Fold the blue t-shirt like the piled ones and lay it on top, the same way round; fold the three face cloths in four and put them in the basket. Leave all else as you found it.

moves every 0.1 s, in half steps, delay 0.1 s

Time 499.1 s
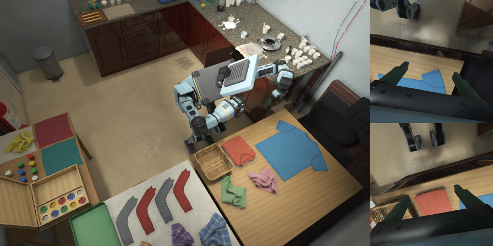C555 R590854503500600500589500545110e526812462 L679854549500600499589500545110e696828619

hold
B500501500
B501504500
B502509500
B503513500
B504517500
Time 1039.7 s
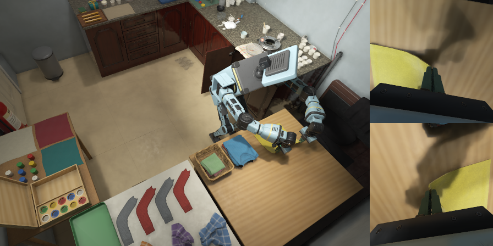C555 R672884455496600508456491589004e605830485 L721881476496600508544509411002e734830548

R495492508 L495490510497500499500
R491486512495500498500 L493486515495500498500
R491482516495500498500 L490482521495500498500
R487480522492500496500 L489480528492500496500
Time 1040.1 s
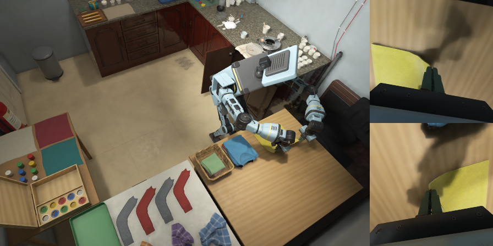C555 R671882456497600505455494589004e602829483 L720879478497600506544506411002e737829551

R484482527492500496500 L484480533492500496500
R481482530492500496500 L482482538492500496500
R480484533492500496500 L480484539492500496500
R478488534492500496500 L481488541493500498500
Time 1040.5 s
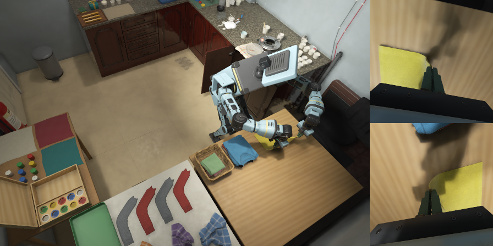C555 R668878462500600500456500590004e594826482 L716875485500600500544500410002e745827557

R479490535494500496500e463488497 L479490542495500498500e528488530
R480494537495500498500e465486498 L480492544495500498500e522486524
R479496535495500498500 L478494544495500498500
R481504535495500498500 L479502542495500498500
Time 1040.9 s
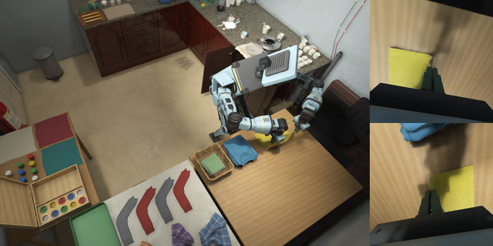C555 R663876469503600495456506590004e585823481 L712873495502600495544494411002e751825563

R481510535493500498500 L481508541495500498500
R480516533493500498500 L481516541495500498500
R480518533495500498500 L479520542495500498500
R482522532495500498500 L480524539495500498500
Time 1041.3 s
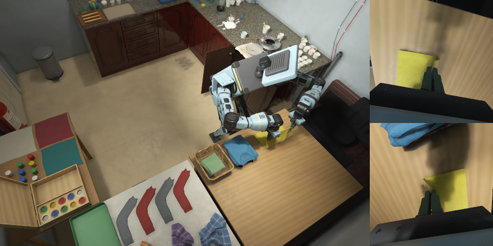C555 R659878477505599490456511589004e579824480 L707874504504599490544489411002e755825568

R482522532495500498500 L480524537495500498500e511506513
R483524530495500498500e483504500 L481526537e508504510
R485524529 L483526536497500499500
R487524528497500499500 L484528533497502499500
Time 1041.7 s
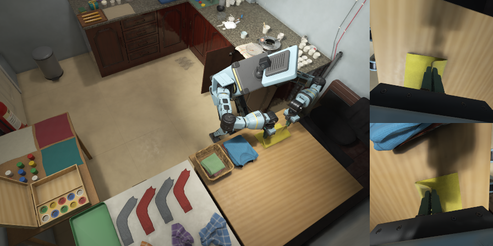C555 R655883484507599487456515589004e575826480 L703880512506599487544486412002e757827571

R486526526497500499500 L485530529497500499500
R489524521497500499500 L487528524497500499500
R491520516497500499500 L490524521
R494516513 L493518515
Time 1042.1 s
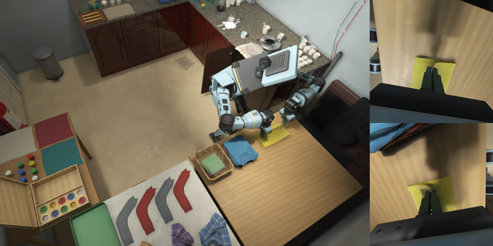C555 R652888489508599485456517588004e573828480 L700886519507599485544483412002e759830572

R496512508 L495514510
hold
hold
R500500500
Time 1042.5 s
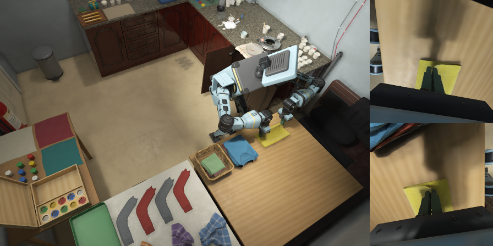C555 R651891491508598484456517588004e573829480 L699889521507599485544483412002e759832573

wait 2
R498504505 L498506505497500499500
R495510508497500499500 L495510510
R493514511 L495514515
R491514512 L495514515
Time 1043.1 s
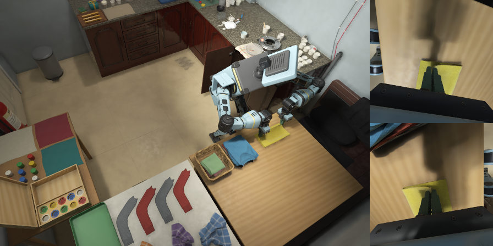C555 R650892492508598484456518588004e573830480 L698890522508598484544482412002e759832573

R491514512 L497514514
R493512509 L496512512
R496506506
hold
